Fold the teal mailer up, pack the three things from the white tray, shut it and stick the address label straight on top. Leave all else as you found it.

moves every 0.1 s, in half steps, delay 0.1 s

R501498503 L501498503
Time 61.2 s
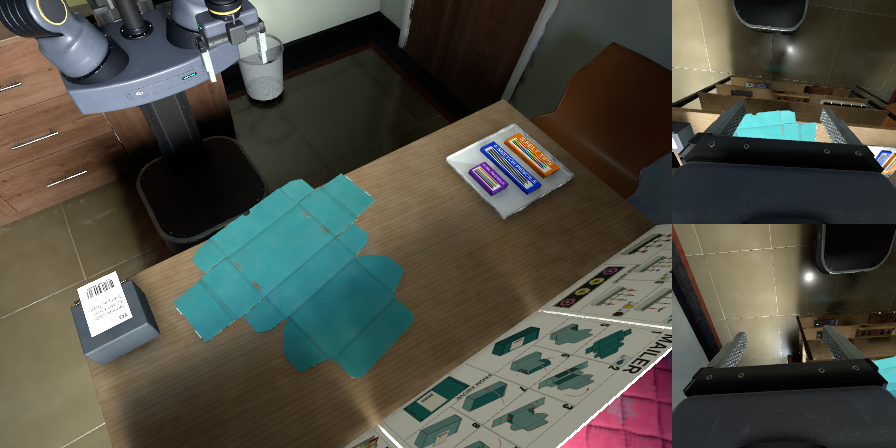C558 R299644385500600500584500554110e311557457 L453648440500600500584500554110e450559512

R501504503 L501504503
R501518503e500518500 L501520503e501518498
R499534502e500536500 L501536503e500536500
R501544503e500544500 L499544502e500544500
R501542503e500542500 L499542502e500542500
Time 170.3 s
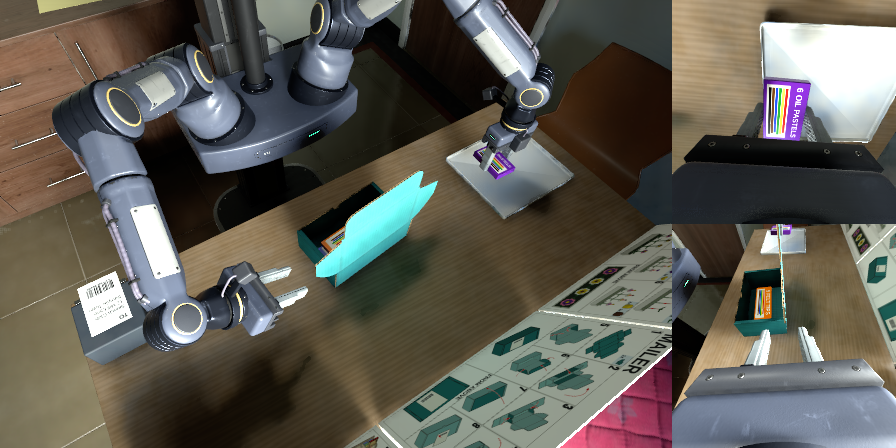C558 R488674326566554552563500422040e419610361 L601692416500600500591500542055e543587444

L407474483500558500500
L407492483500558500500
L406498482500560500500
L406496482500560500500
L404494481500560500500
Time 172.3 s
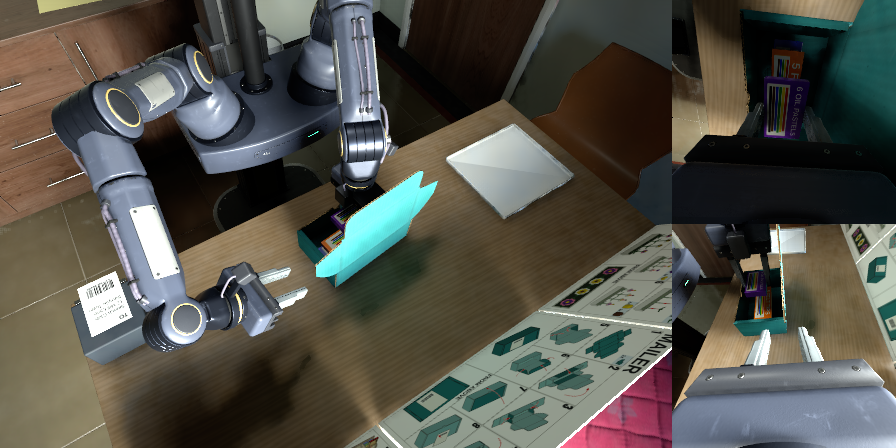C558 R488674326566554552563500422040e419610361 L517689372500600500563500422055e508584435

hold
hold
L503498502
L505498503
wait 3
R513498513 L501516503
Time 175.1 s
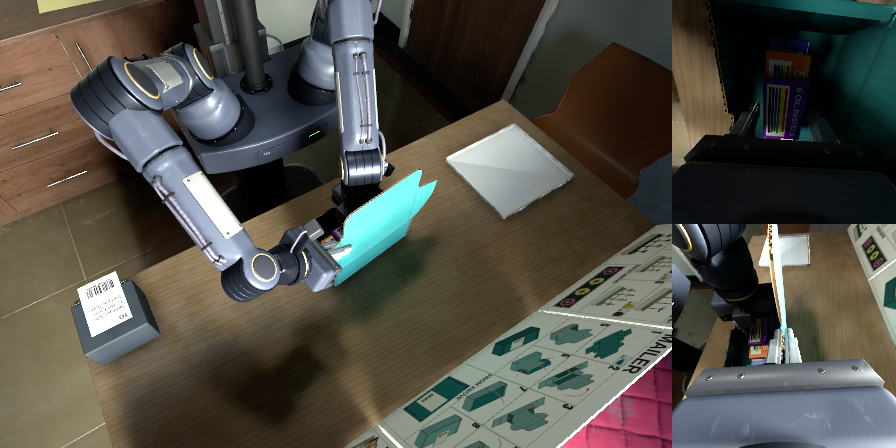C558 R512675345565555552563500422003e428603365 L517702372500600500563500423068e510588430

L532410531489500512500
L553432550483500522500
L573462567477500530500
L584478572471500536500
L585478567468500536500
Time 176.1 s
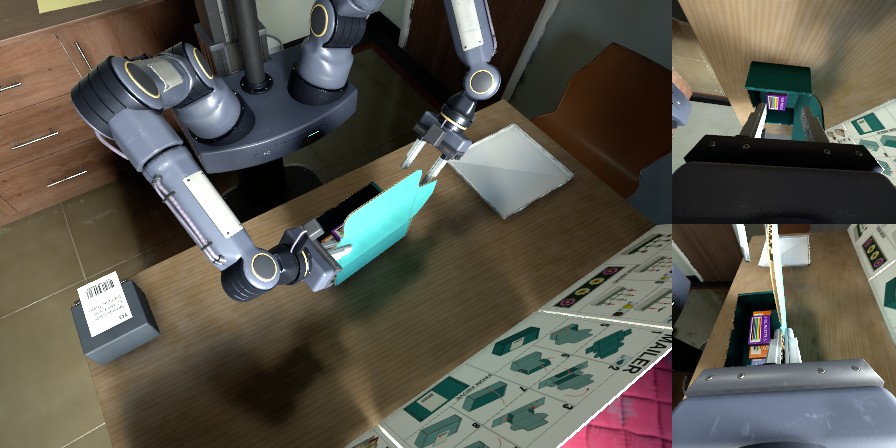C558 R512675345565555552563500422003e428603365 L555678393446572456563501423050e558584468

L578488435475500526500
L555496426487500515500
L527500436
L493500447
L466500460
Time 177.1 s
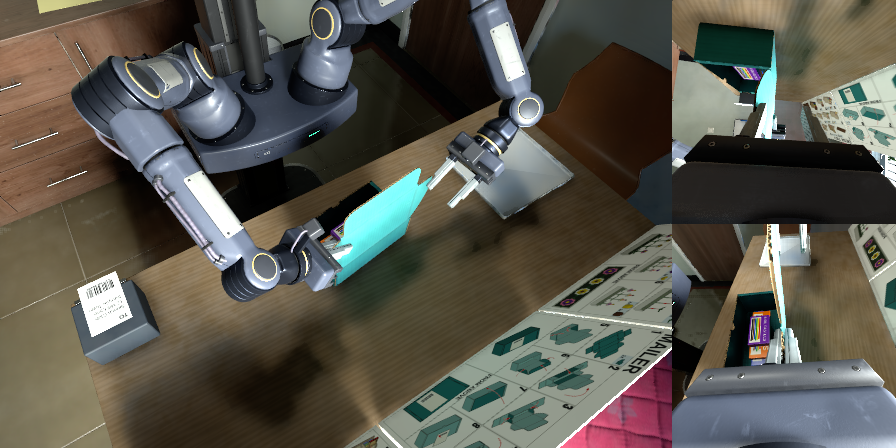C558 R512675346565555553563500423003e428603365 L558676378435555447564500423050e564593461

L437498493e485486497
L441498477e486494485
L450498464499500502460
L465498469499500502460
L484498484500500500460
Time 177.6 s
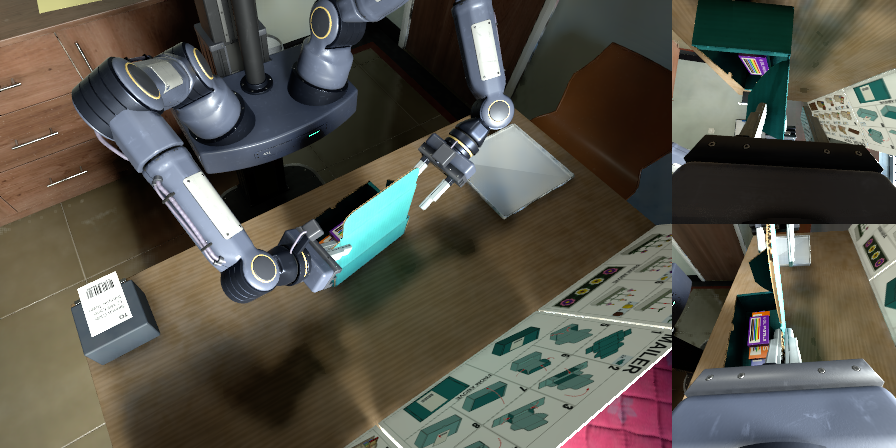C558 R512675345565555552563500422003e428603365 L544676373435554447563500422050e561591458

L498500489
L506500487498500499460
hold
L501498498
L502498501500498500500
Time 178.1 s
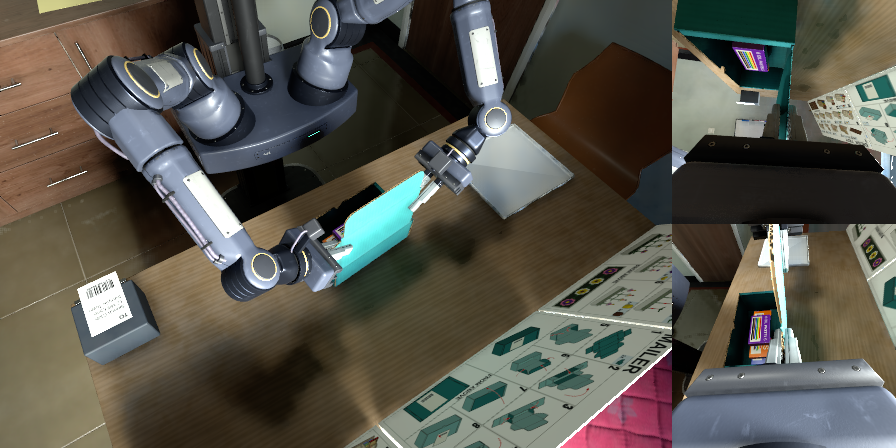C558 R512675345566555552562500422003e428603365 L543676370435554447563500422011e561592456

hold
hold
hold
hold
hold
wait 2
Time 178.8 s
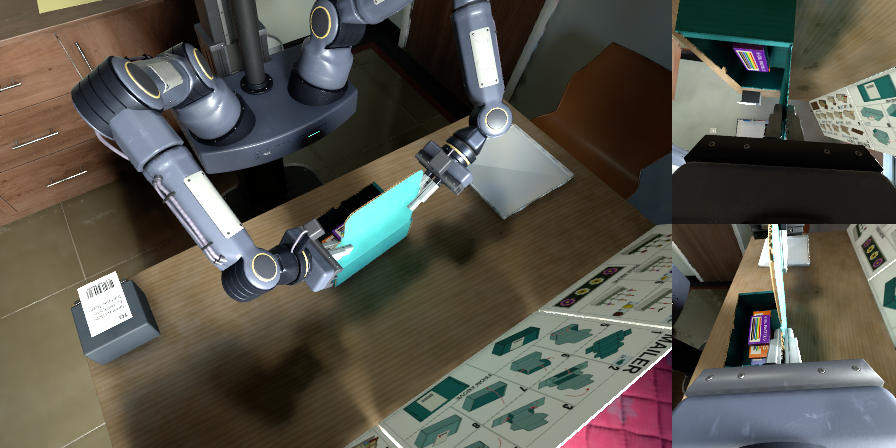C558 R512675345565555552562500422003e428603365 L543676370434554448562500421006e561592456

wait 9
L503498502500496500529
L503498507
L504498519
L510496531500496500540
L538490550500496500536
L566482559501498498534
L571456538504500493500
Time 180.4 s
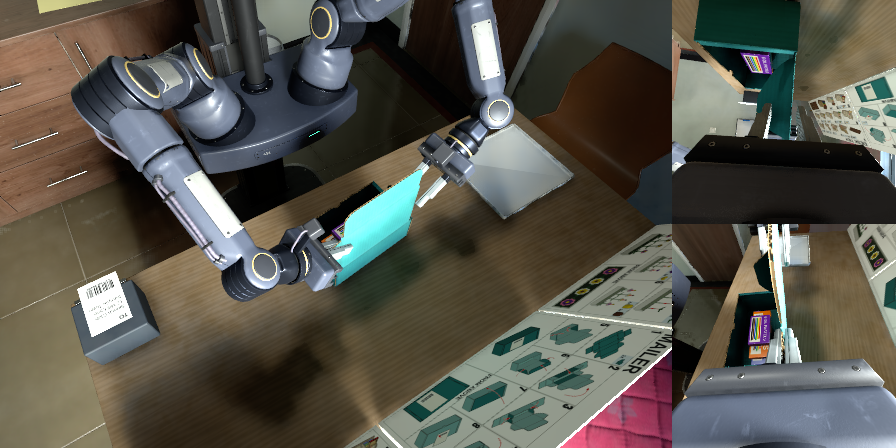C558 R512675345565555552562500422003e428603365 L549675379435555447563500423050e562590463

L558432503512500486500
L537418470520500477500
L513418446523500472500
R497500505496500495500 L484430434525502471500e446484444
R492500509491500492500 L462448428525502474500
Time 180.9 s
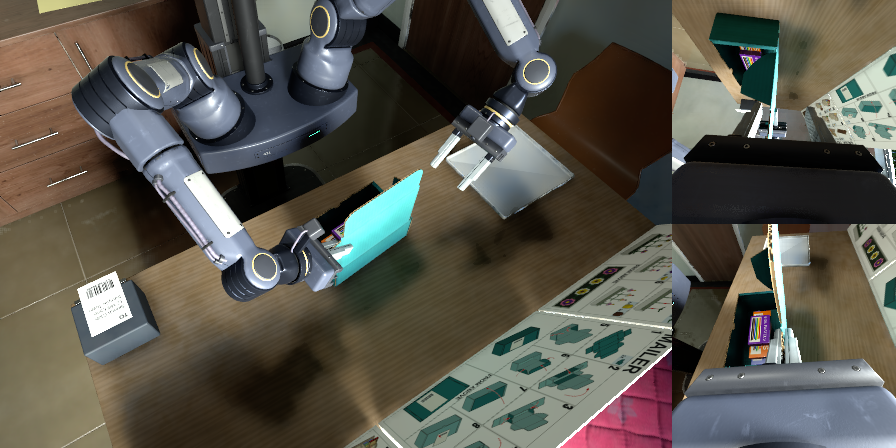C558 R512675346566555552562499422003e427603365 L560656373447573457563500423062e551583459

R490500510488500489500 L434476429522502479500
R490500510488500489500 L417500434517502485500
R493502510490500490500 L410510437516502487500
R493502510490500490500 L410510437516502487500
L413510439515502488500
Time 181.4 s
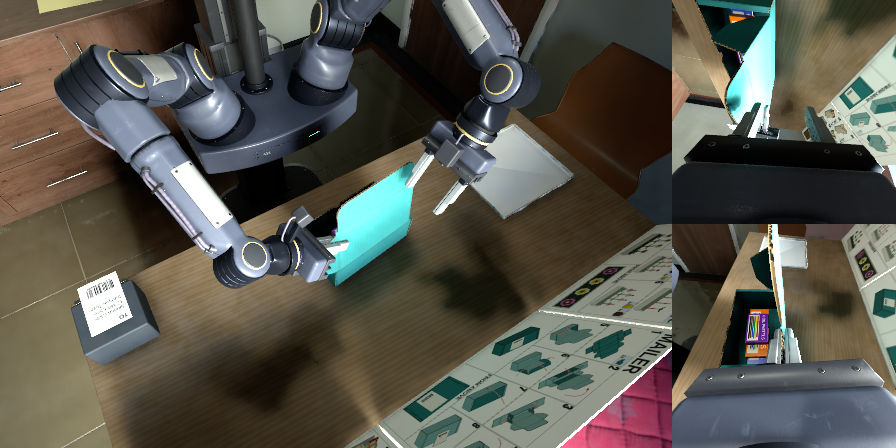C558 R510675348571554546562485423003e422599367 L540653355460588474562504421062e537586441

R498500503 L413510446515502488500
L435502485512502489500
L453492524508502491500
L466498542509502494500e470472519
L468514544511502495500e473480511
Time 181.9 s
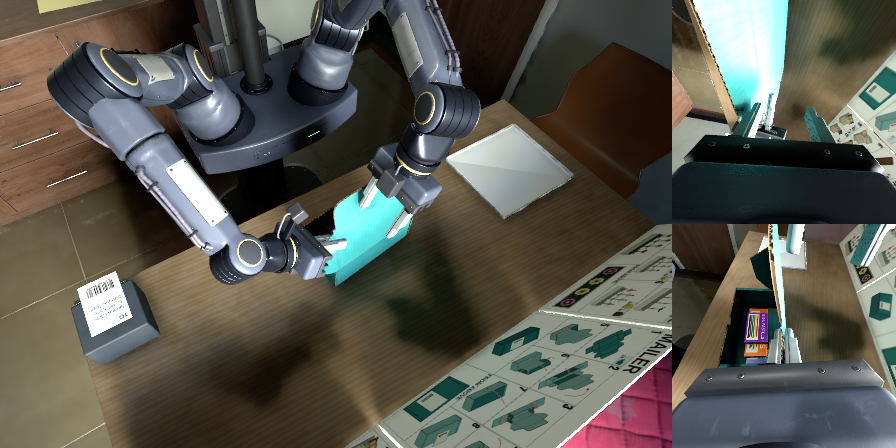C558 R510675348571554545561483423003e421599367 L522654350469594485561508421062e526586436

L469530539513502495500
L475542534515502496500
L483554525515502496500
L490558515514502497500
L498552506512502496500
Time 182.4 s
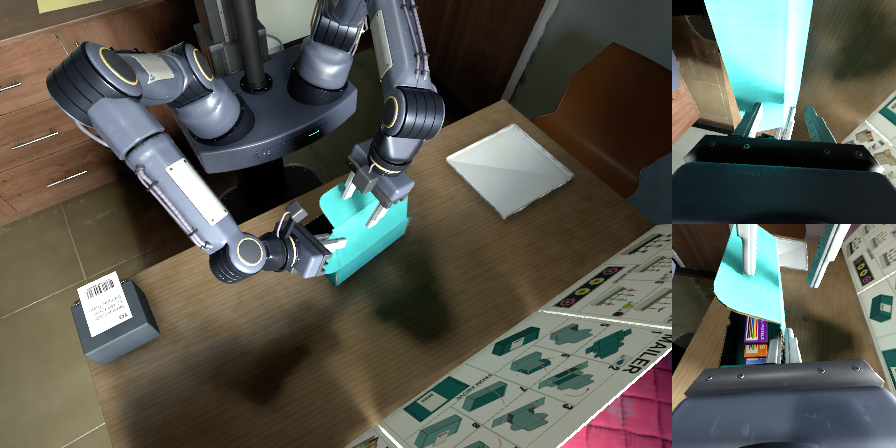C558 R510675349571554545562482424003e421599367 L516663357474596497560514422062e521586433

R501500498500502500540 L502540501509502497500
R501500498500502500540 L503524499
R501500498500502500540
R501500498500502500540
R500500500500502500540
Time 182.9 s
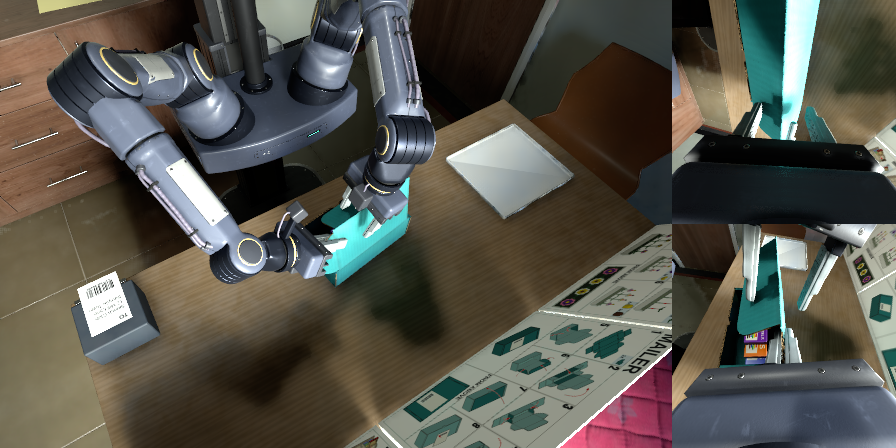C558 R510675348571554545562482423006e421599367 L516670357475597503560518422062e521589430

R501498503500500500536
R501496503
hold
hold
hold
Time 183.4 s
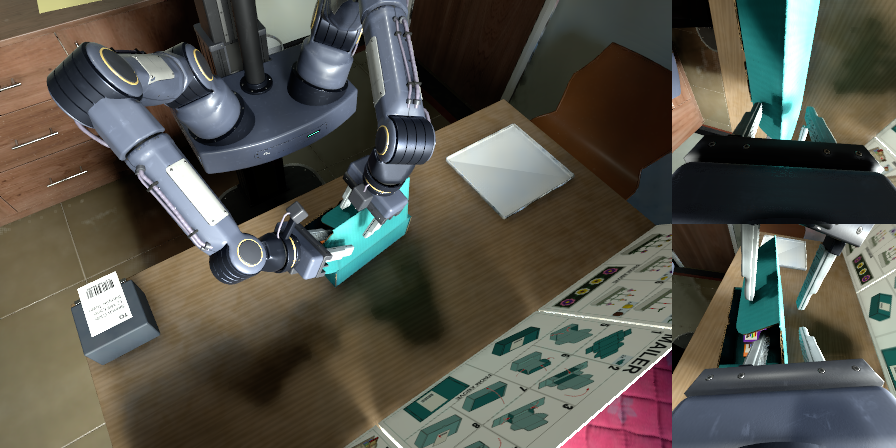C558 R510675348571554545562482423050e421599367 L516670357475597503560518422062e521589430

hold
hold
R497498498
R478500483
R455500463
R438500446
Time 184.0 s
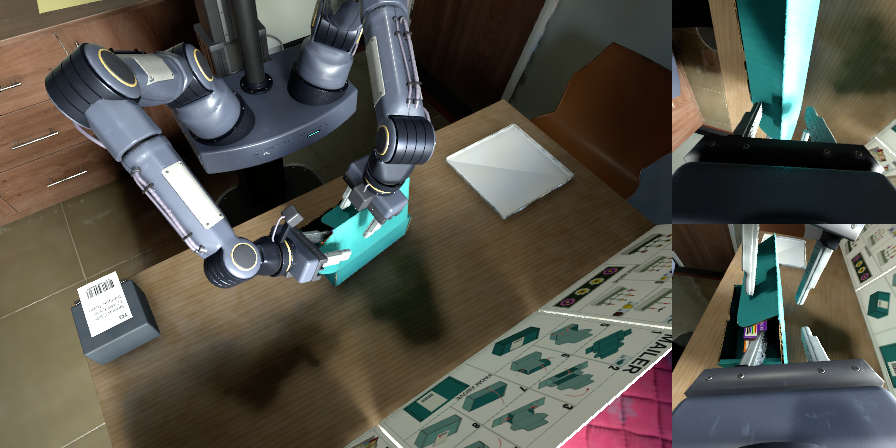C558 R505675344571554545561482423050e419600366 L516670357475597503560518422062e521589430

R433498438
R451496440
R475494444
R511492452
R539492464
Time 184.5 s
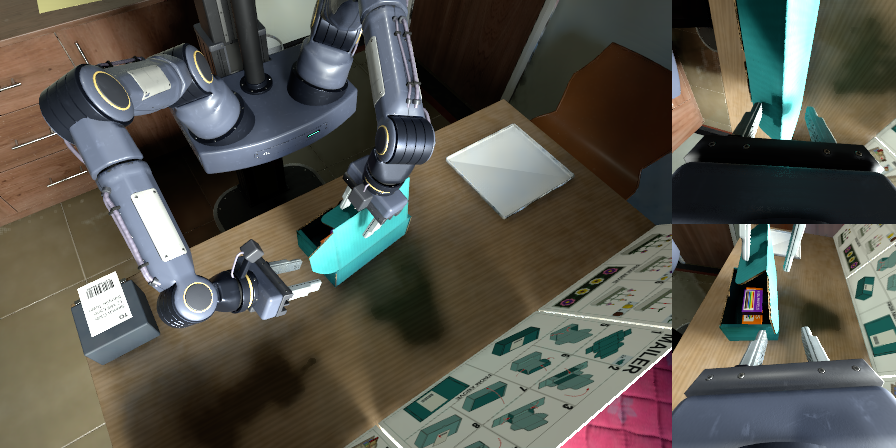C558 R495675328571554545562482423050e418607362 L516670357475597503560518422062e521589430

R549494495
R544498525
R517502543
R488506550
R483506554 L501502503
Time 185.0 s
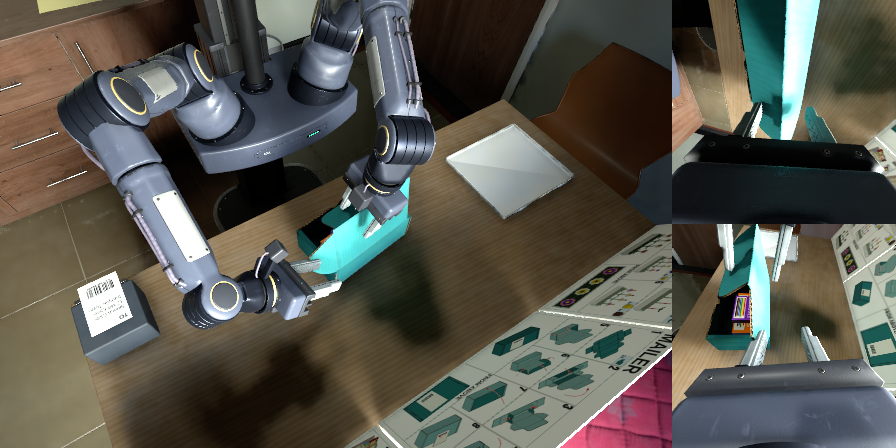C558 R502675333571554545561482423050e420605363 L516670357475597503560518422062e521589430

R494506559
R509504562
R520502557
R529500546
R533500537502500501466
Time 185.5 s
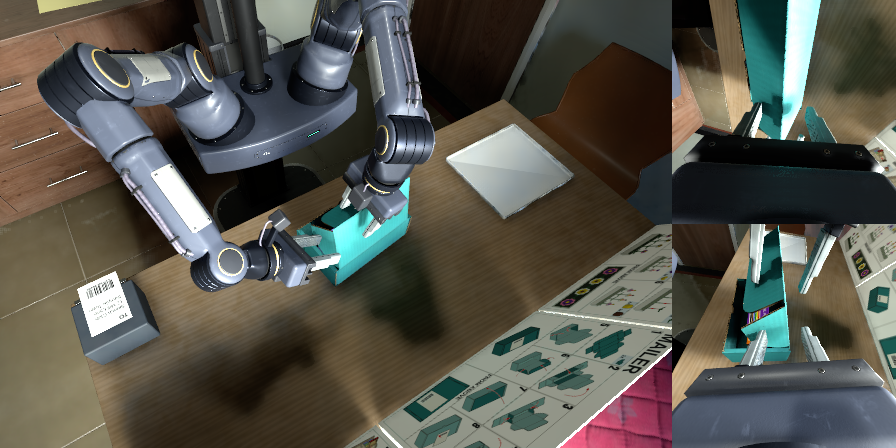C558 R504677347571554544561482423050e419599367 L516670358475597503560518422062e521589430

R524498526
R512498515
R509498504
R513496495
hold
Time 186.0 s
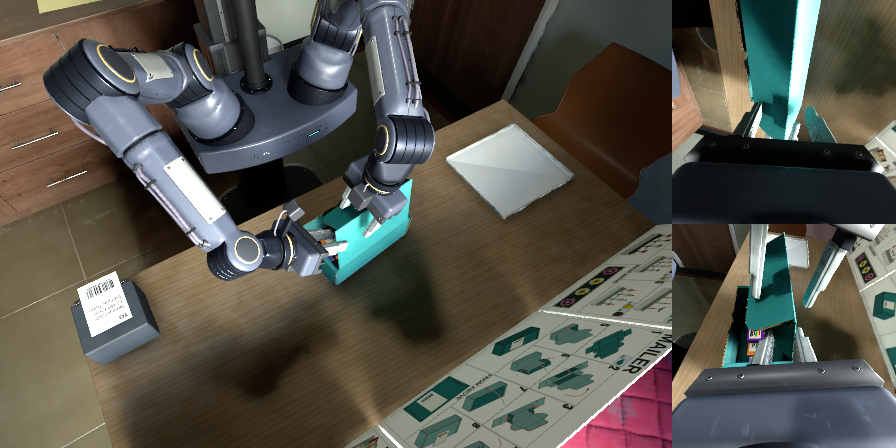C558 R509676349571554545561483423017e421599367 L516670358475597503560518422063e521589430

hold
hold
R496502507493500493500 L496508509
R490504510483500486500 L490516518
R484506513476500482500 L485524522
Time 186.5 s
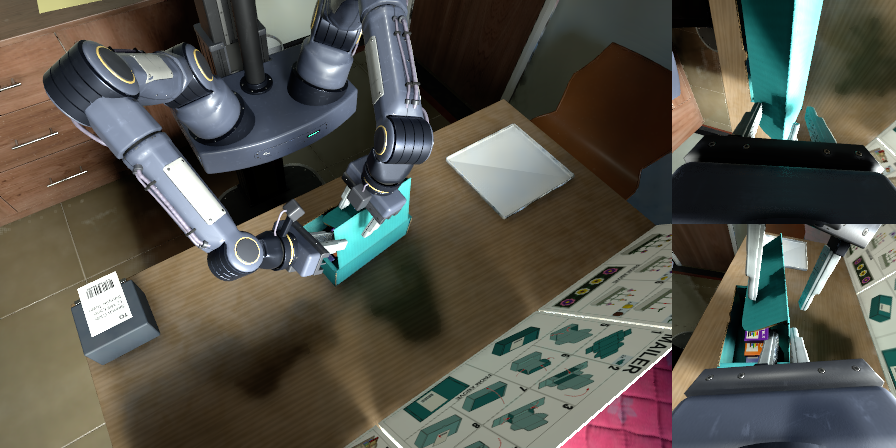C558 R508677350574553542561475424016e418598368 L515672359475597503560518422062e521588431

R479508513473500479500e450504502 L485528522
R478510511472500477500 L487532520
R478512511472500477500 L488532518499500497500
R479514513472502477500 L489530517493500493500
R481514514472500477500 L492528516486498488500
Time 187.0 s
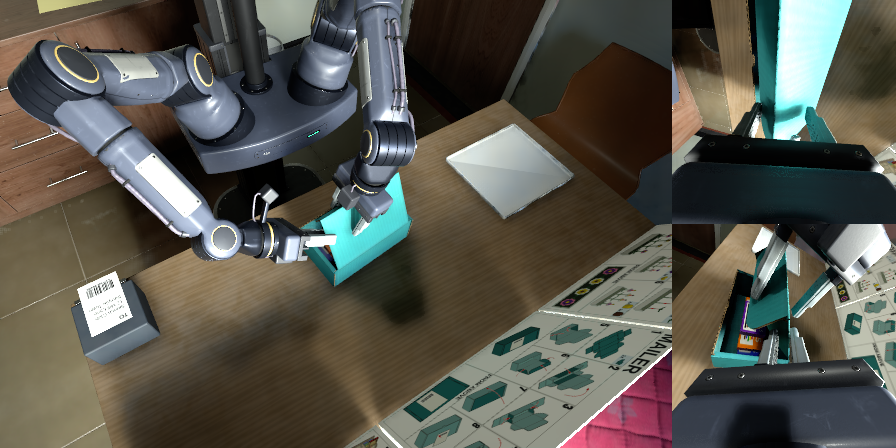C558 R503680353584545529552445435017e404601368 L511680364477597501560515422063e519586433

R485516514472500477500 L494526513480496484500
R488518514472500477500 L495526511477494480500
R489518512475500480500 L495524511476494479500
R492516512478500483500 L496518509476496482500
R493512510481500485500 L497514508481496485500
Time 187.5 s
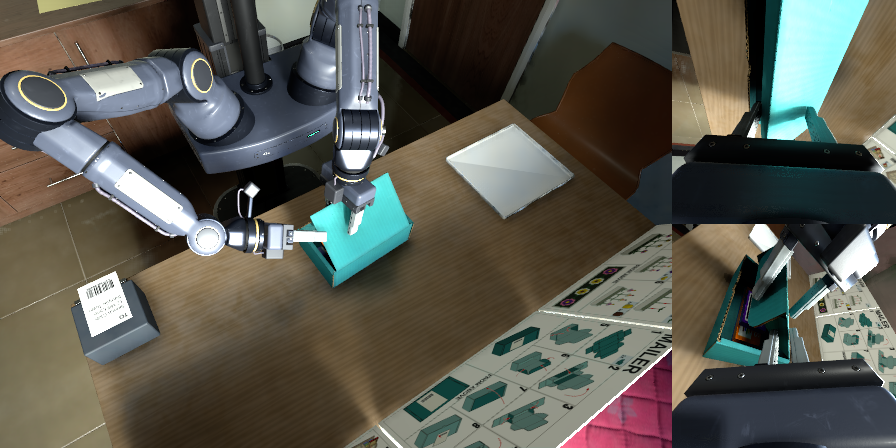C558 R500685356592534518538421452016e390613366 L509686367494598480564488424063e511580440

R494510508486500488500 L498512506486496488500
R498506506492500494500 L499506504
L501502503498498499500
hold
hold
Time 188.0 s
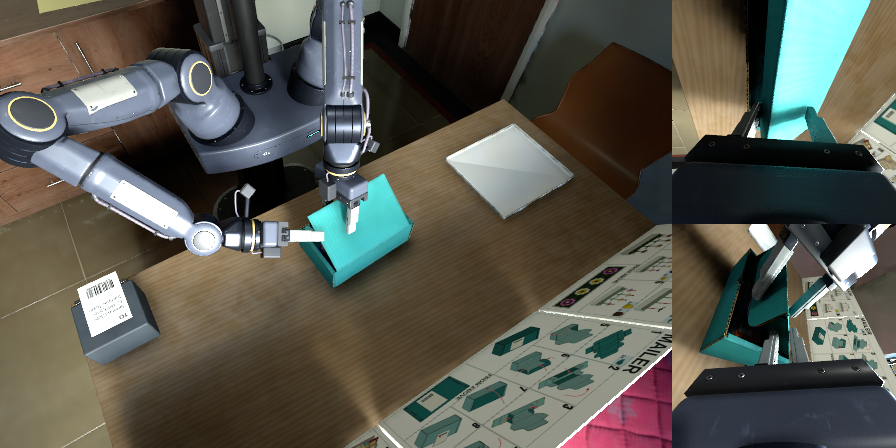C558 R499686357594530516533416458016e386619365 L509688368500596473564479426063e507579441

L502504501495504497500
R498498503 L502508501490506493500
R483492500 L501512503488504492500
R465486495 L498514506488500492500
R443482491 L497512508
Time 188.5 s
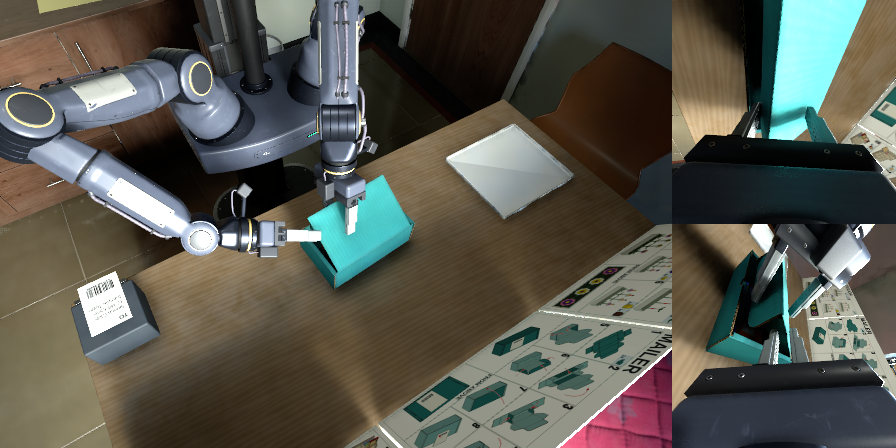C558 R495685357594530516534416458015e384616367 L509690368505594465561470427063e503578442

R431476487 L496510509502500501517
R426474488 L490510518508502506500
R430476489 L485510526515502510500
R441480491 L487508523523504516500e535508487
R456484494 L495504514527506521500e549516478
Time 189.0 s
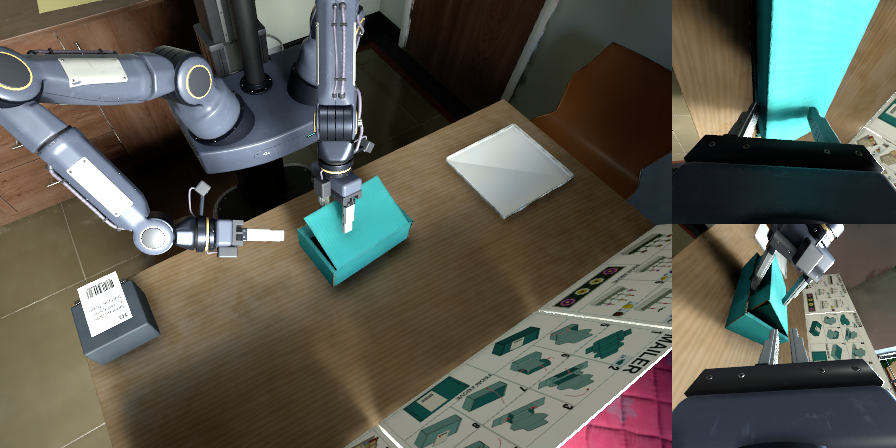C558 R476679353594530516534416458015e378606378 L506692371499596474561480423081e507579441

R478492497 L499504509529506525500
L499506509529506525500
R502498501 L500506507527506521500
L501504506524506518500
L501506506517504514500
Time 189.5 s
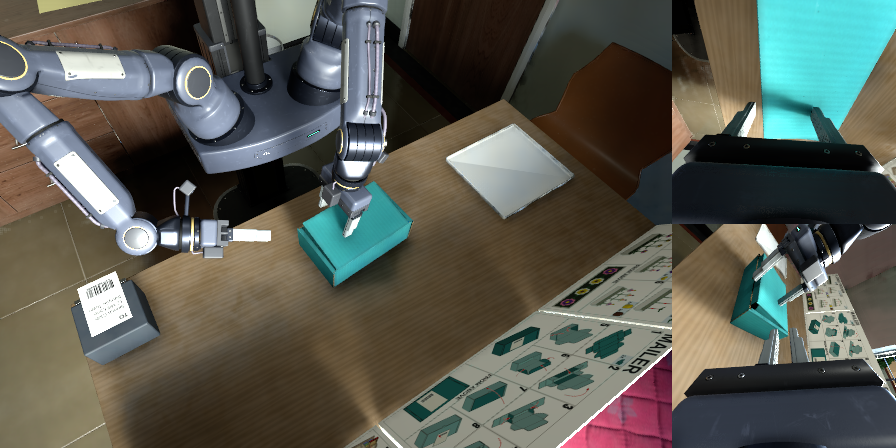C558 R473678353594530516534416458015e377604379 L506693372480598499557511419080e519585434

L499508504510502510500
L499508504
L501508503
hold
hold
